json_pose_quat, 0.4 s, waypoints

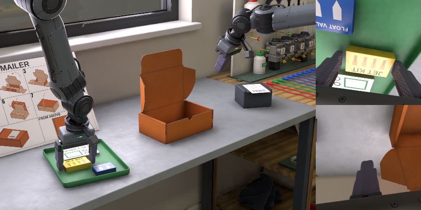R 335 -184 206, 48 12 -87, -35 94 -7, 0. L 182 420 23, 24 1 -97, -3 100 0, 91. Base. Camera -1128 787 659, 85 -42 -32, -44 -90 -1
{"right": {"position": [0.335, -0.184, 0.206], "rotation": [0.257, -0.179, 0.950, 0.013], "gripper": 0.000}, "left": {"position": [0.182, 0.420, 0.023], "rotation": [0.120, -0.017, 0.993, 0.003], "gripper": 0.091}, "base": [0.000, 0.000, 0.000]}

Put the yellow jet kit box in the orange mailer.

{"left": {"position": [0.182, 0.419, 0.022], "gripper": 0.085}}
